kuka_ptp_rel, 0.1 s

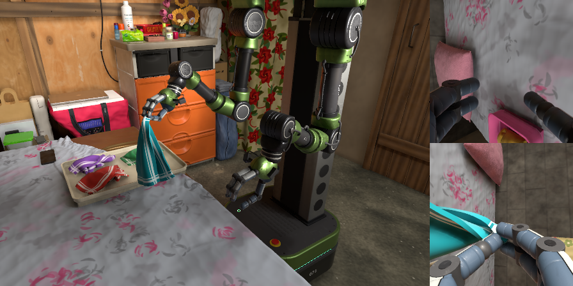R joints 1 0 134 16 -101 -19, 570 -142 845, 87 41 -26, 25 10 96, 0, tips 0 -6 146, 12 3 147, -12 4 147. L joints 14 -11 131 3 -110 -13, 478 288 701, 76 0 -64, -64 -1 -76, 49, tips 0 34 145, 12 -32 146, -12 -33 146. Torso joints 398. Base. Camera 900 842 1192, -48 -77 -41, -85 53 0

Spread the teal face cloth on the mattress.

R: PTP_REL {A1 -0.76, A2 0.93, A3 -0.38, A4 0.51, A5 0.37, A6 0.15}
L: GRIP(49.8)
